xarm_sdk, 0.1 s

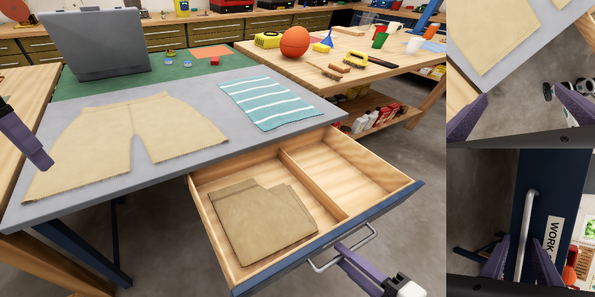R 374 -301 735, 79 48 -38, 33 19 93, 40. L 363 437 1056, 0 0 -100, 0 -100 0, 128. Base. Head 6 43. Camera 153 8 1321, 73 7 -68, 10 -100 0
right.set_servo_cartesian([374.0, -301.3, 735.0, 112.2, -0.2, 120.9])
right.set_gripper_position(264)
left.set_servo_cartesian([363.2, 436.6, 1056.4, 180.0, 0.0, 0.0])
left.set_gripper_position(850)
base.move(0.0, 0.0, 0.0)
head.move(5.6, 43.0)

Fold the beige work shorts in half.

right.set_servo_cartesian([373.0, -301.7, 735.6, 112.2, -0.2, 120.8])
base.move(0.0, 0.1, 0.0)
head.move(5.7, 43.0)
